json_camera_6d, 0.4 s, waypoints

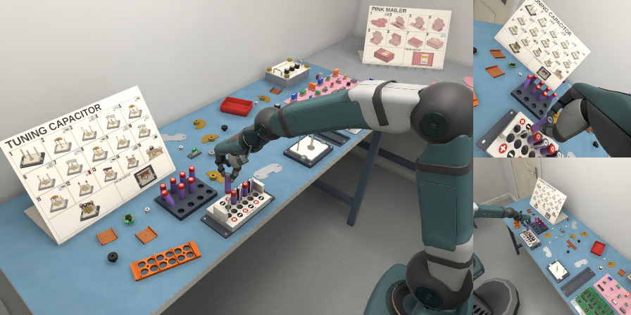R -25 47 1011, -3 80 60, -75 -42 52, 6, tips 16 31 124, 16 60 125, 6 44 69. Base. Camera 797, 3 -80 -60
{"arm": {"position": [-0.025, 0.047, 1.011], "rotation": [-0.666, 0.431, -0.609, -0.745, -0.422, 0.516], "gripper": 0.006, "thumb": [0.016, 0.031, 0.124], "index": [0.016, 0.060, 0.125], "middle": [0.006, 0.044, 0.069]}, "base": [0.000, 0.000, 0.000]}

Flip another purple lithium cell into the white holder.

{"arm": {"position": [-0.025, 0.094, 1.048], "rotation": [-0.666, 0.432, -0.608, -0.745, -0.421, 0.517], "gripper": 0.000, "thumb": [0.016, 0.035, 0.123], "index": [0.016, 0.058, 0.125], "middle": [0.006, 0.044, 0.069]}, "base": [0.000, 0.000, 0.000]}
